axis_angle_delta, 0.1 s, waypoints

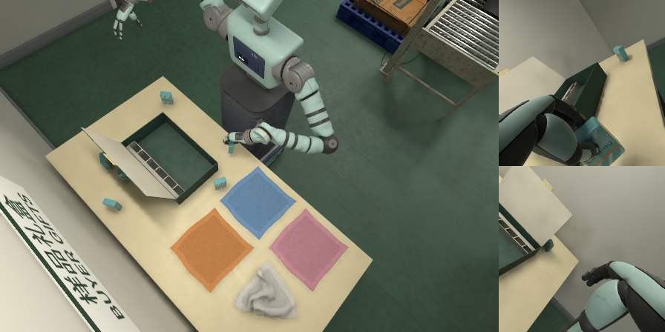R 422 -368 396, 0 0 -100, 100 0 0, 81, tips 13 -10 103, 18 89 104, 3 90 105. L 374 170 113, 4 -25 -97, -68 70 -21, 19, tips 13 -23 104, 18 -54 105, 4 -54 105. Base. Camera 832 601 1257, -34 -23 -91, -69 72 7

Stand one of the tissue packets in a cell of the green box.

right position: 0.0 -0.1 0.0; rotation: 0.07 -1.00 0.05 0.1
left position: 0.8 0.1 1.7; rotation: 0.00 0.02 1.00 3.1; gripper: 0.4; thumb: 0.0 -0.7 -0.2; index: 0.0 0.4 -0.1; middle: 0.0 0.2 -0.1
base: 0.0 0.0 0.0
